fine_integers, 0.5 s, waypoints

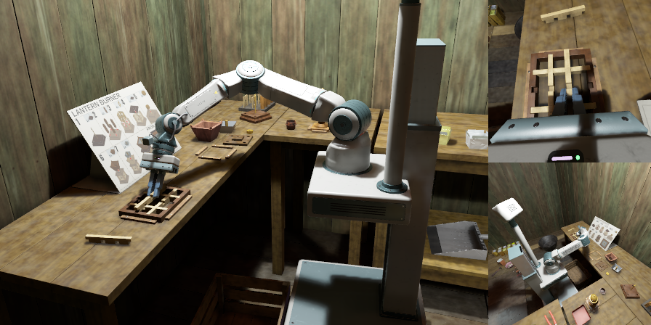R 630 304 31, 7 59 -81, 99 -10 1, 10. Base. Camera 39 1432 637, 24 -89 -38, -97 -24 -4
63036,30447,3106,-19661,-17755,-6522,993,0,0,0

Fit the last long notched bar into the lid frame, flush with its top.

63044,30319,402,-19741,-17769,-6364,39,8,1,-4
